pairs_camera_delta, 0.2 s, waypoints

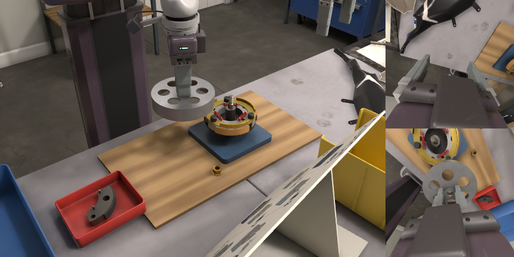R -20 -88 834, 2 80 60, 12 59 -80, 27. L 353 -261 1006, 3 80 60, -73 43 -53, 94. Base. Camera 596, -2 -80 -60

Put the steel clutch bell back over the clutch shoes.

R: position x=+44 y=-19 z=-1 rotation rx=-0.4 ry=-19.7 rz=-14.8 grip=-27 | L: position x=+0 y=+0 z=+0 | base forward=+0 left=+0 turn_left=+0.0
